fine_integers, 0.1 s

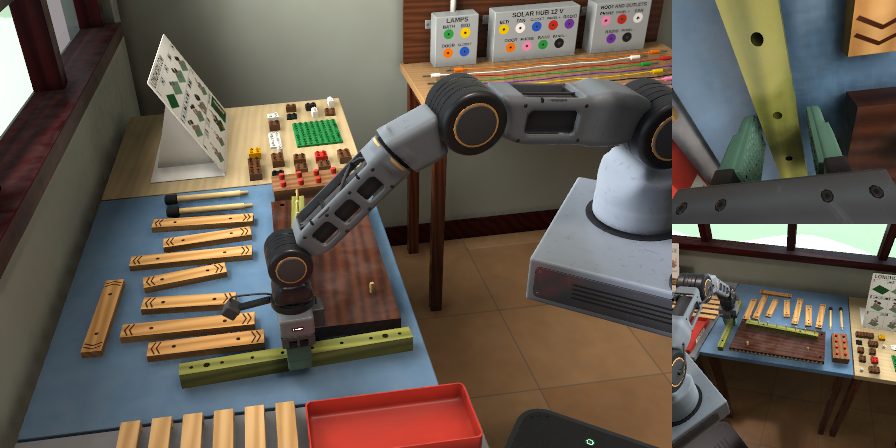R 497 388 27, 0 1 -100, 65 -76 0, 42. Base. Camera -37 1102 805, 45 -73 -52, -86 -50 -5
49690,38779,2701,-29416,-10885,-16,4170,0,0,0

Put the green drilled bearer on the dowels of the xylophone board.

49684,38794,2184,-29406,-10895,-41,4170,2,0,2
